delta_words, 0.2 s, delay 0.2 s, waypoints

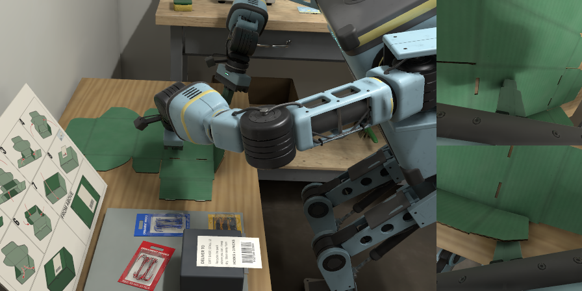R 50 706 1320, -23 96 -18, -53 3 85, 0. L -79 715 1118, -1 88 48, 1 -48 88, 0. Base. Camera 1450, 3 54 84, 100 -5 0

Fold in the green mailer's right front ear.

R left 40 up 10 tipnear 4 cw 10 tipright 8 L down 18 tipnear 2 B500500500
